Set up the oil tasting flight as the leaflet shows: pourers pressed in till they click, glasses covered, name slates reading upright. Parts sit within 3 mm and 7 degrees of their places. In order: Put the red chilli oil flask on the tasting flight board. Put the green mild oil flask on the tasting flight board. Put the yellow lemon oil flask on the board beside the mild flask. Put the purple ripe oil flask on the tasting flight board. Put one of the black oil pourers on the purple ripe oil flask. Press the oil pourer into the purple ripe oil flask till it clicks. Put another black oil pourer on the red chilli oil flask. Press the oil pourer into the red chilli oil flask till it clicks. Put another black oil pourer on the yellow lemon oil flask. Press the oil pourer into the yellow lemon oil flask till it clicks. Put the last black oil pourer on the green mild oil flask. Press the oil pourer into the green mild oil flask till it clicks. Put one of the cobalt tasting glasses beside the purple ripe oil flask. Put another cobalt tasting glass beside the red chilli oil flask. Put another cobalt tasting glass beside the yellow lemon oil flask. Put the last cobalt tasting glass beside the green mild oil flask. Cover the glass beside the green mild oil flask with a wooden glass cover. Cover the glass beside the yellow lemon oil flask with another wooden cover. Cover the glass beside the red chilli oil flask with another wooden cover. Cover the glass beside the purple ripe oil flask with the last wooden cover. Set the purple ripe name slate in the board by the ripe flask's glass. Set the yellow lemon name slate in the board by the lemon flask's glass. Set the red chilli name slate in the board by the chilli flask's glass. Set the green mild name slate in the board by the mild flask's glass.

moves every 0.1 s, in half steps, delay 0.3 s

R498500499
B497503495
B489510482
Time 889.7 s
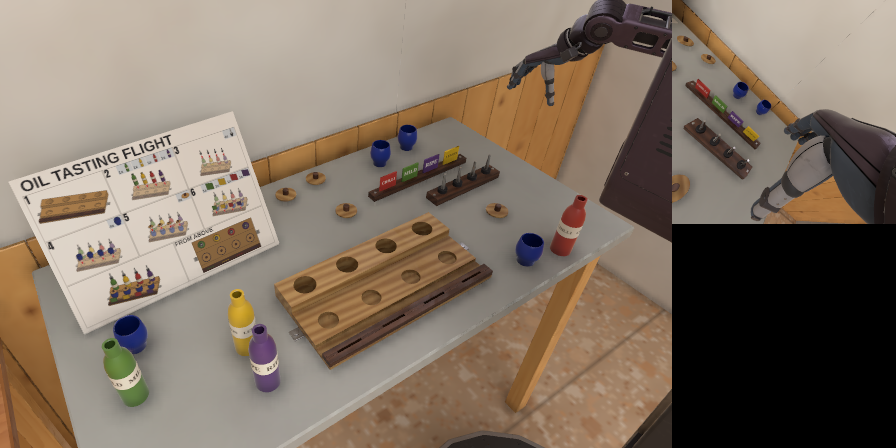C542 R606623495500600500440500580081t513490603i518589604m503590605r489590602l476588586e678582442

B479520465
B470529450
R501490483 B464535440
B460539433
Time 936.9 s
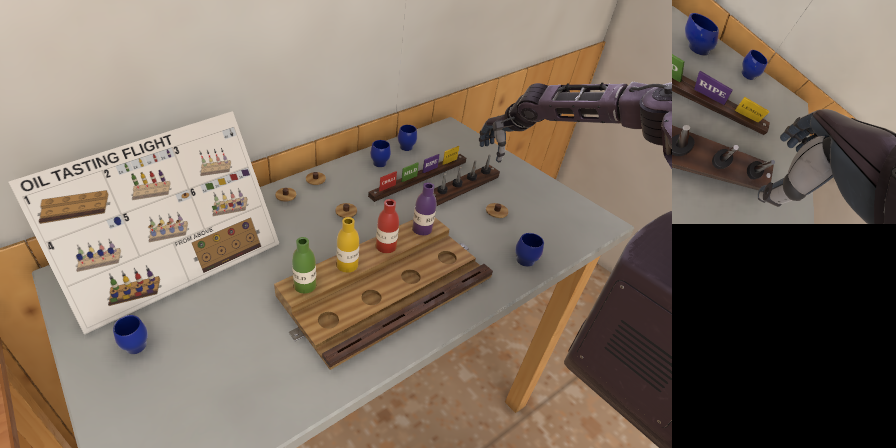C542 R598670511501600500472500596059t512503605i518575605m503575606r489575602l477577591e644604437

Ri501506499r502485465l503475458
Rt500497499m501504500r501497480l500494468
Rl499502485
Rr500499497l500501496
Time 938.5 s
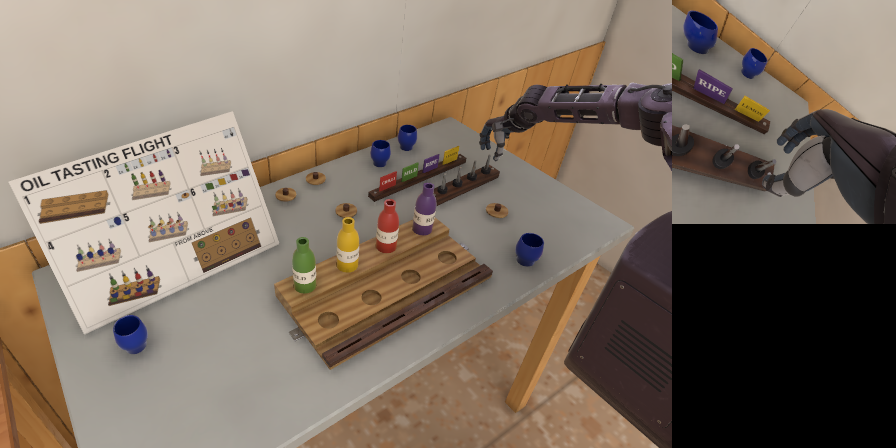C542 R598671511501600500473500596037t513514605i520565606m505563605r492534556l482533550e644605437

R500530497m500502501r500500501
R498516496r500500501l500500501
R500504497
hold
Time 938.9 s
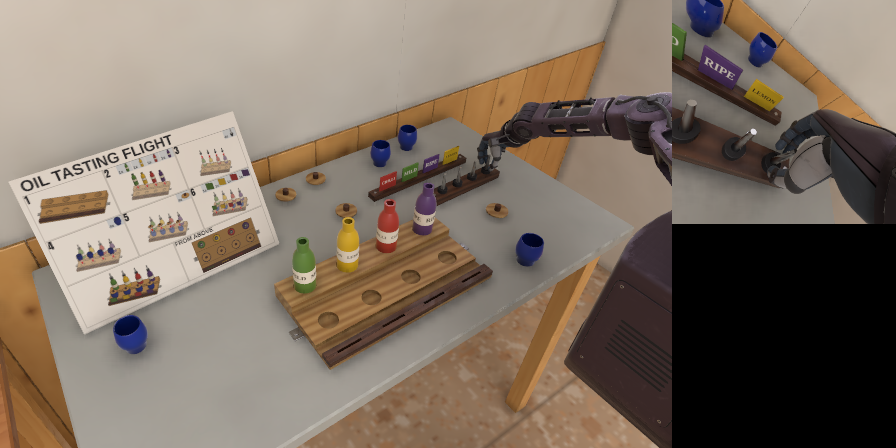C542 R598681511501600500473500596019t513525603i519558605m505556604r492534555l482533549e641610438

Rm500502501
Rt500502500i500498500m500500501
Rt500507500i500494500m500496501
Rt500506500m500495500
Rt500506500i500497500m500494500
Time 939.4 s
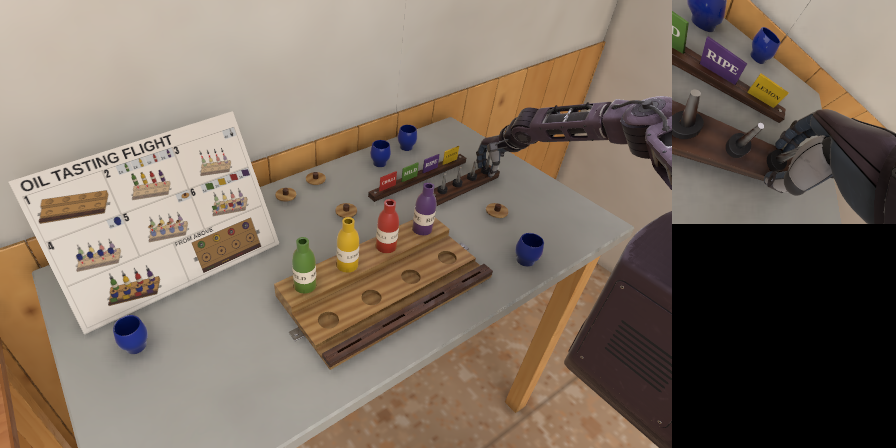C542 R598683511501600500473500596029t513518605i520560606m505560605r492534556l482533550e640611438

Rt500504499i500497499m500499499
Rt500508497i500494498m500498498r500500498l501500499
Rm500499499l501500498
R498496499r500500497
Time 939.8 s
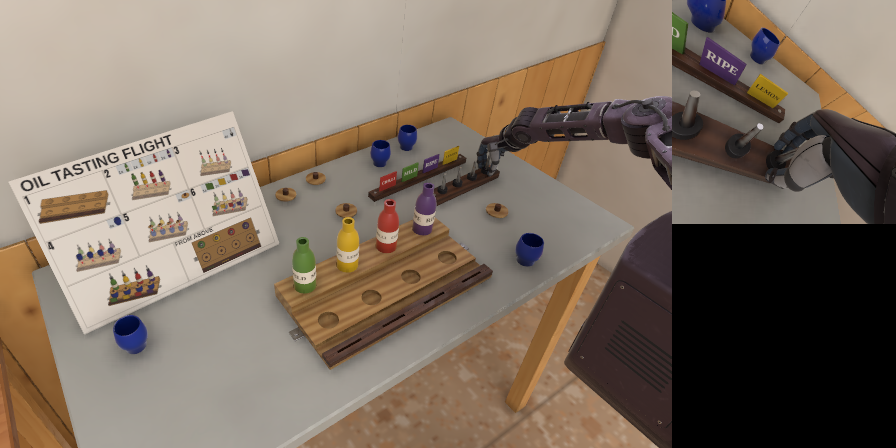C542 R598683511500600500473500596022t513522605i520558606m505555605r492534556l482533550e640611438

R500488500l500500498
R500484497t501507499i499496499m500497499r500500498l500500498
Rt501508499i499495499r500501498
Rt502509498i499494499m500496498l500500498
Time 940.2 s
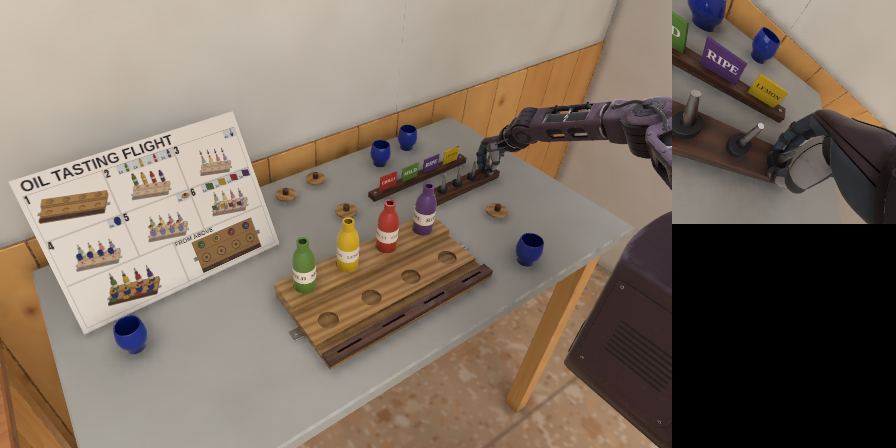C542 R598683511501600500473500596018t512524604i520555605m505555605r492534553l482533548e640611438

Rt502511497i499493498m500495498r500501498
Rt502512497i499492498m500494498l500501498
Rt501513496i499491498r500500498
Rt501515496m499494498r500501498
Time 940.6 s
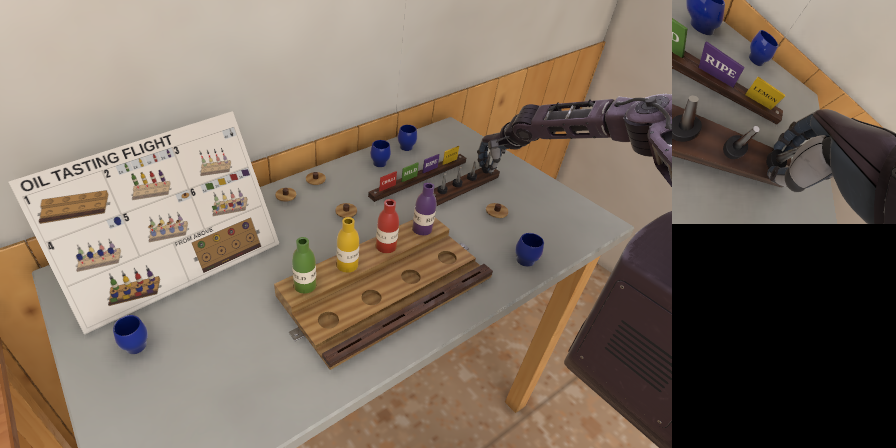C542 R598682511501600500473500596017t513525604i520555605m505555604r492534551l482533546e641610438

hold
R497496498t502515495i498491497m499493498r500501498l500501499
hold
hold
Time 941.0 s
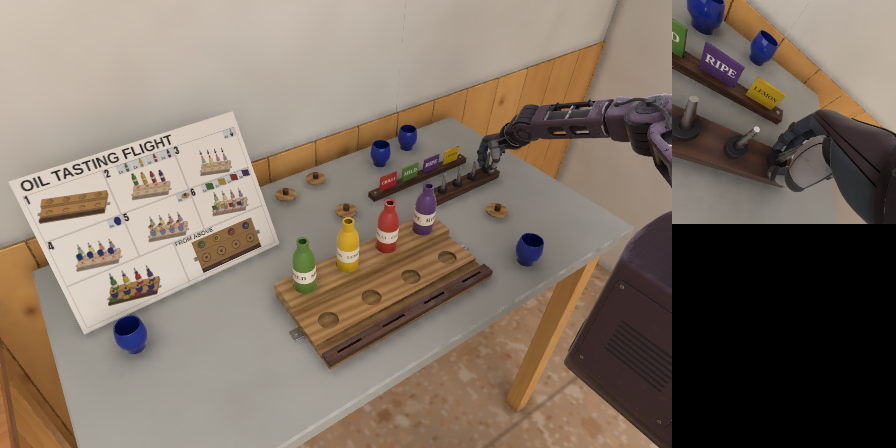C542 R598682511501600500473500596016t512525604i521554605m505554604r492535549l482534544e641610438

hold
R501474496500498500500
R500448490
R495428466500496500500
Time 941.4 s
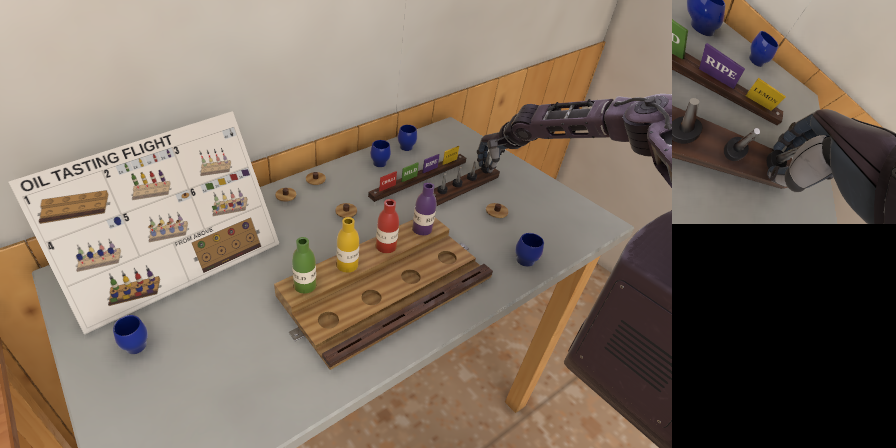C542 R598681511501600500473500596016t512525604i520554605m504553605r492536547l482535543e640610438

R490426437500494500500
R482430414500490500500
R478438403499490502500e556458479
R467444400499488502500
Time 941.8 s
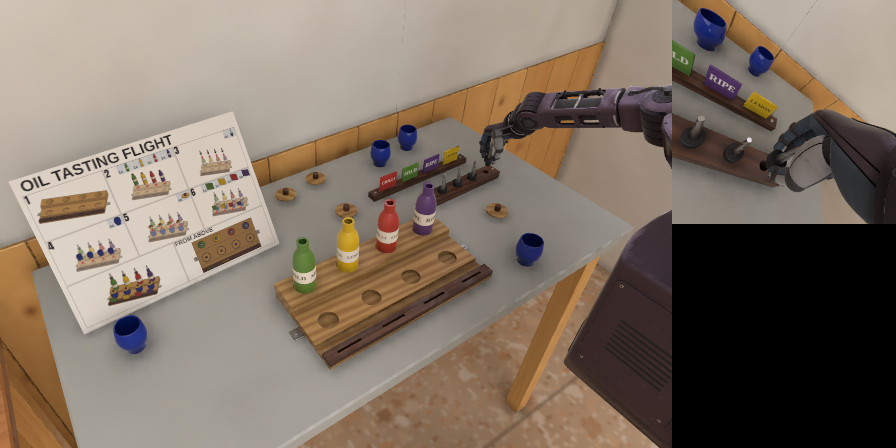C542 R597671507501600500471500596016t512525604i520554605m504553605r492536547l482535543e645605437

R462448401498488499500
R452450404498488499500
R444452408498488499500
R434452411497488500500e479468502
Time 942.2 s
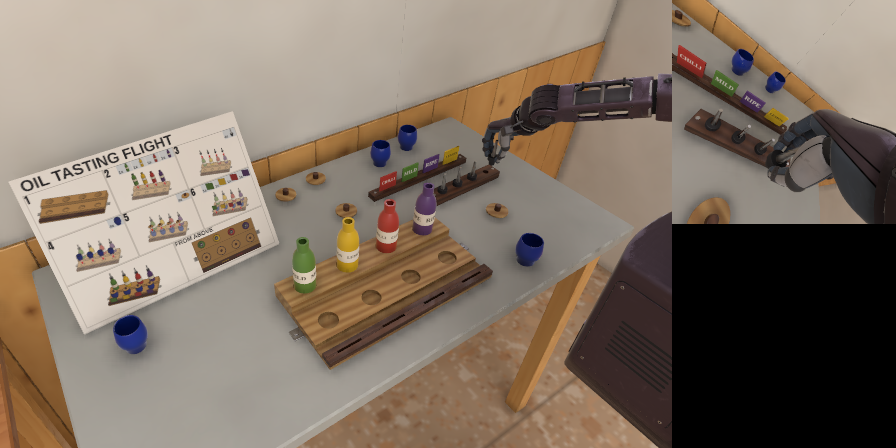C542 R592659488500600501464499593016t512525604i520554605m504553605r492536547l482535543e656596433

R427452418498488499500e464462505
R421456426498488499500e448466509
R414458431500488500500e438466509
R410462437499488502500e427466508
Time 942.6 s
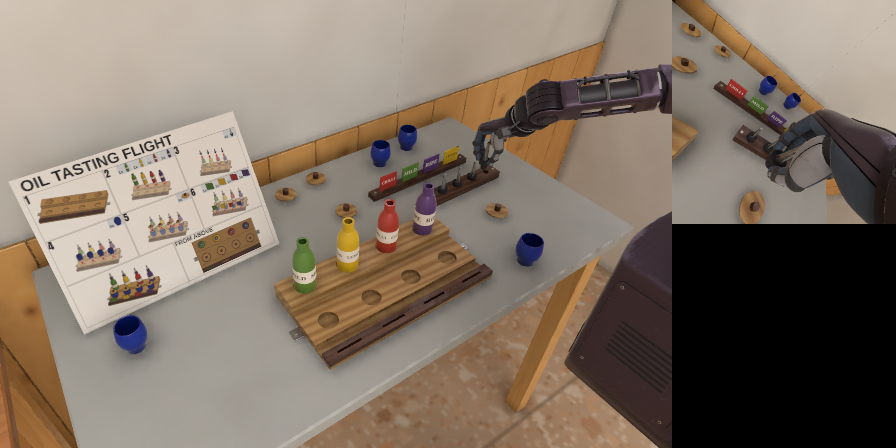C542 R581649470500600500456500590016t512525604i520554605m504553605r492536547l482535543e656591432

R405466444500490500500
R405482454500492500500
R416504462500492500500
R448524479
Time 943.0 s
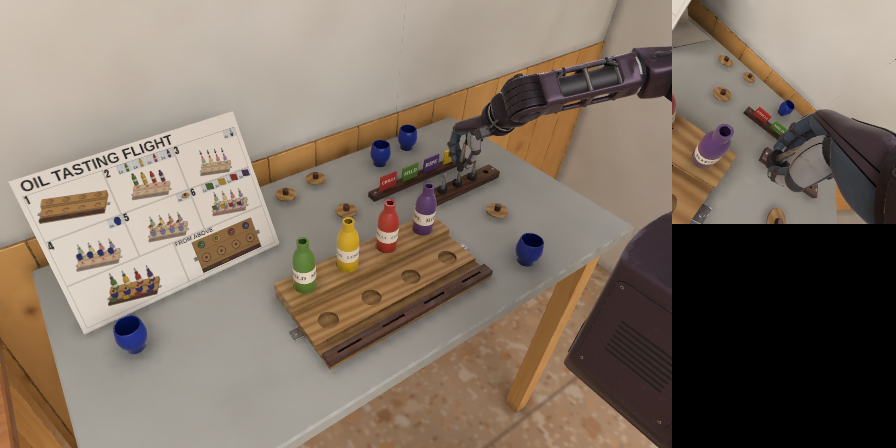C542 R563641457500600500449500586016t512525604i520554605m504553605r492536547l482535543e644584434

R477534490499496502500
R497526498
hold
hold
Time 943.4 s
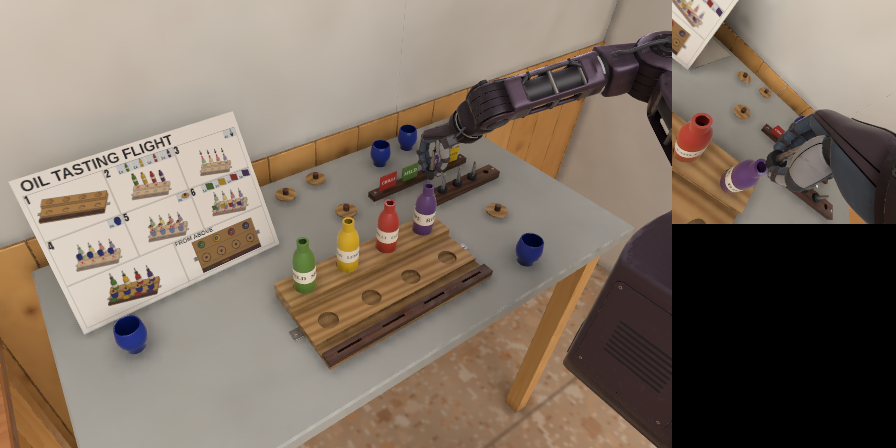C542 R549643451500600500446500584016t512525604i520554605m504553605r492536547l482535543e629583435

Rt501515495m501494497l500500499
hold
R500504497
R501512496
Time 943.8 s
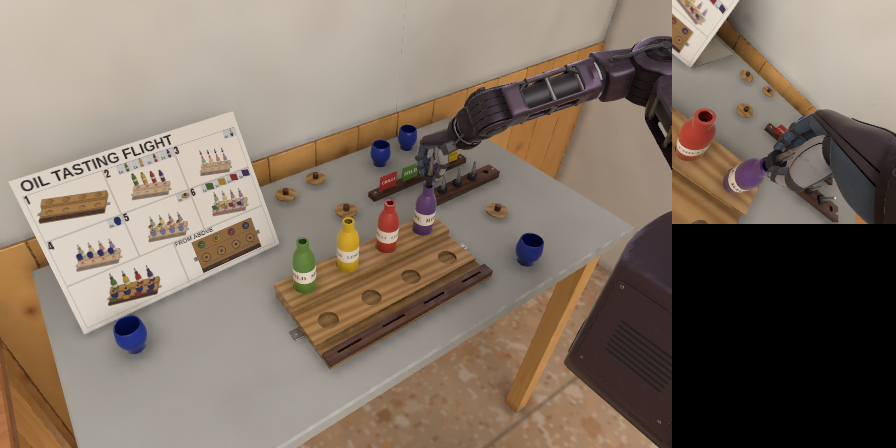C542 R549645451500600500445500583016t512525604i520554605m504553605r492536547l482535543e628585436

R501520496e497504500
R500522497
R500516497500500500500
hold
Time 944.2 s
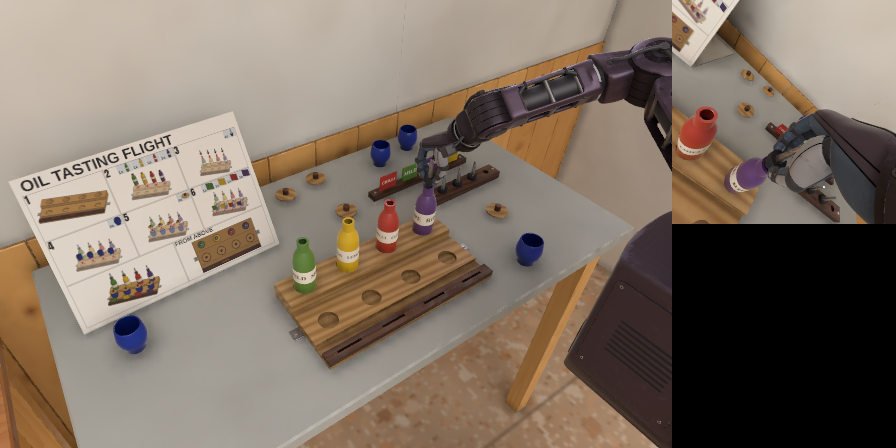C542 R549647451500600500445500583016t512525604i520554605m506554604r492536547l482535543e628585436

hold
hold
Rt501508498i499495499m500497499
Rt499500500i500499500m500499500
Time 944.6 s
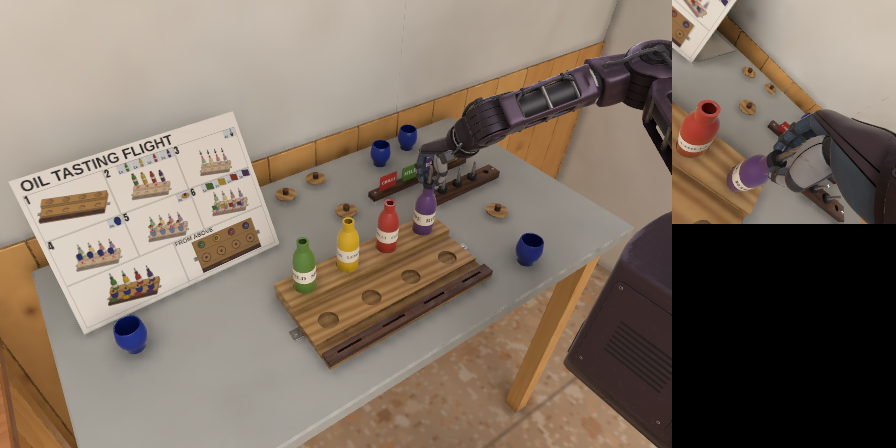C542 R549650451500600499445500583016t512525604i520554605m506554604r492536547l482535543e627586436

R500496497t500498500i500502500m500502500
R498492499t500497500i500503500m500504500
R498486499i500503500m500503500
R500484497
R500488497t501499500i500501500r500500502l500499503
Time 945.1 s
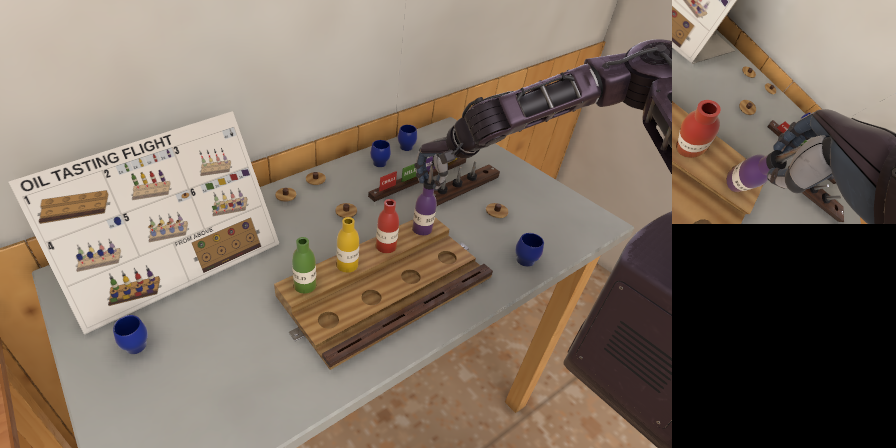C542 R549650451500600499445500583020t511523604i520555605m506555605r492536547l482535543e627586436

R500494497t501499500r500499503
Rm500501500r500498504l501498505
Rr500499504l500500503
Rr500500503l500500503
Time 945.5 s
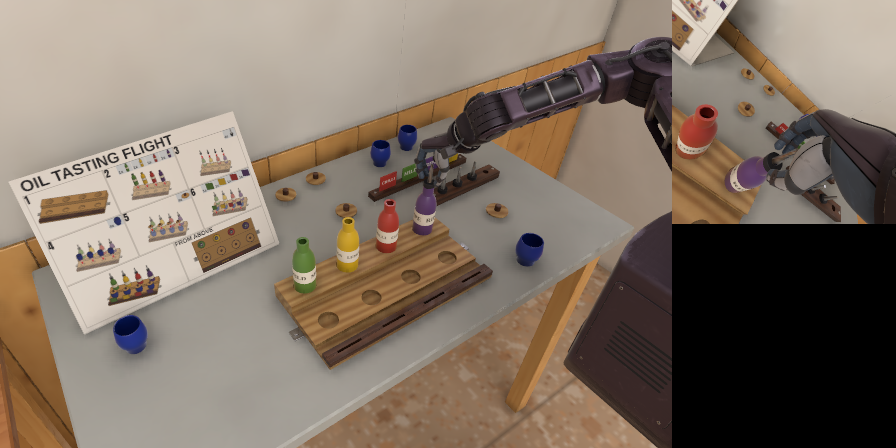C542 R549647451500600500445500583024t512521604i520558606m506557605r492535548l481534544e628585436

Rt500504501i500494500m500496501r500500504l500500503
hold
Rt500505500i500494500m500495500
Rt500506500i500495500m499494500
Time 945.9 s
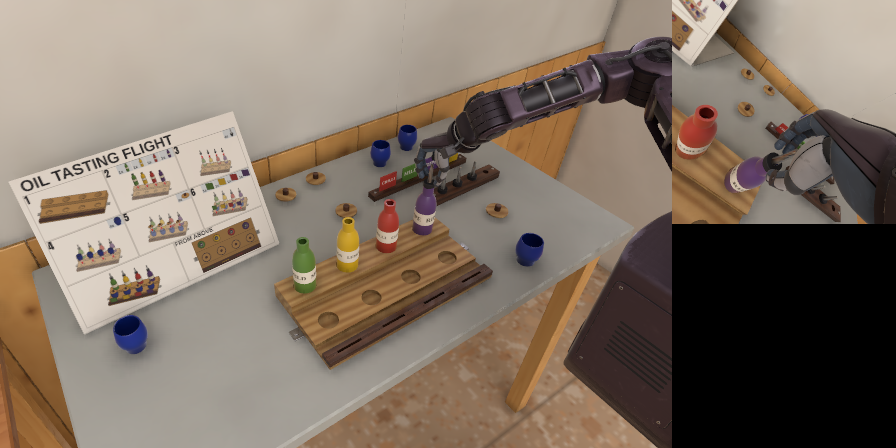C542 R549647451500600499445500583025t512521604i520558606m506558605r492534553l482534548e628585436

Rt501507498i499496499m499497499
Rt502519493i498491496m499491496r500500498l501500498
R500502497t501508498i499496499m500496499r499500500l501500500
R500506497t501513495i499492497m500493497r500500498l500500498
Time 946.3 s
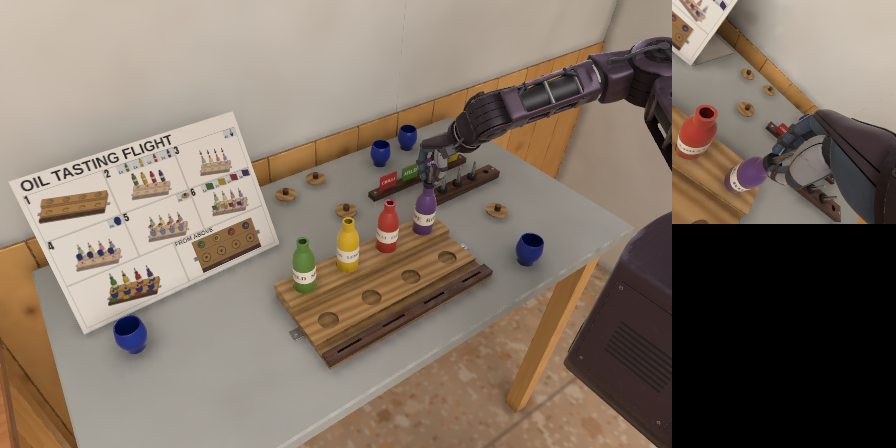C542 R549647451500600499445500583012t513527605i520550606m505552605r492534555l482533550e628585436

R500512497t502519492i498488496m500491496r500500498l500500498
R498520499t502518492i498490496m500492496
R500522500t502516493i498492497m500493497r500500498l501500498
R500524500t501512495i499494498m500495498r500500498l501500498
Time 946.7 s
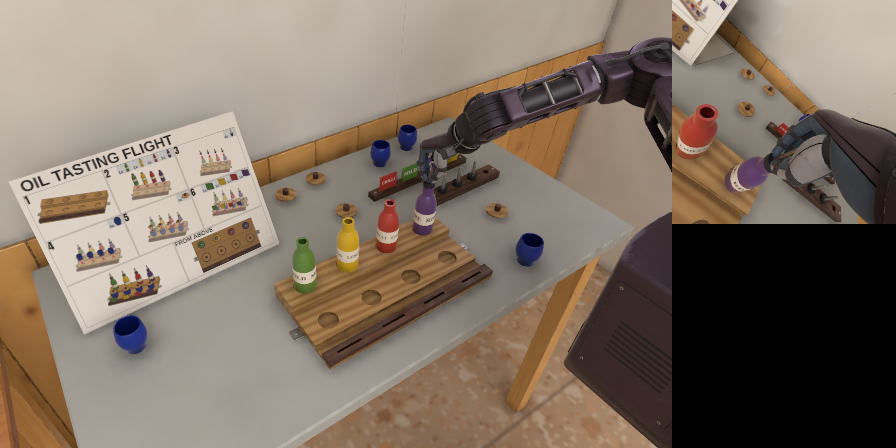C542 R549648451499600500445500583002t513533603i520547604m505548604r492534554l482533549e628585436

R500516500t501509497i499496499m500496499r500500498
R500506500t500507498i500497499m500497499r500500498l500500498
R500498500t500505498i500498499m500498499r500500498
R498490499t500504499i500499500m500499500r500501498l500500498
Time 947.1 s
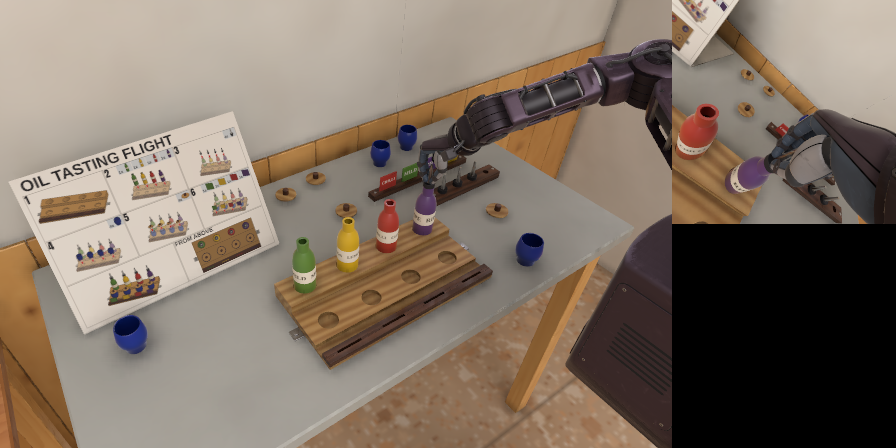C542 R549648451499600501445499583001t513533603i519546604m505548604r492534551l483533546e628586436

Rt500503499l500501499
R500498497m500499500
R500504497r499501500
R500502497t500501500r499501501l500500501
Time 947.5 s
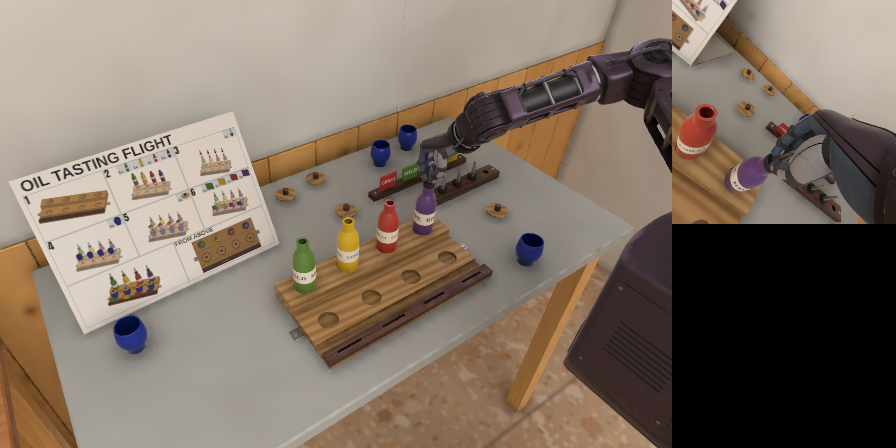C542 R549647452500600499445500583003t513532603i520547605m505549604r492534549l482533544e628586436

Ri499499500r500500502l500500502
Rt500500501m500500501r500500503l500499502
Rr500499503l500499502
Rm500501500r500500501
Rt500500499i501500500m500500499r500500499l500501500
